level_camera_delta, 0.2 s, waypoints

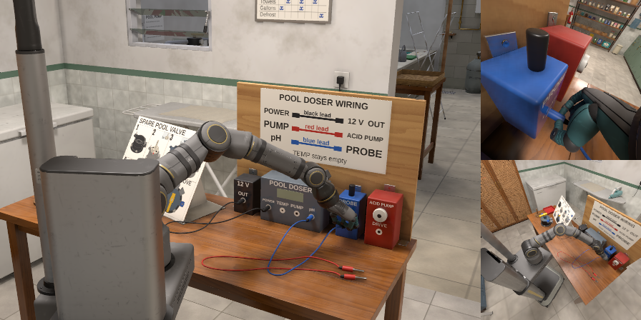R 309 682 1441, 6 89 46, 85 20 -50, 1, tips 13 29 90, 15 49 92, 6 37 53. Base. Camera 725, 0 31 95, 100 0 0

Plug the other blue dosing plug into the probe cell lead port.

R501499511500499500499t505518490i504482487m500500500 B500500500
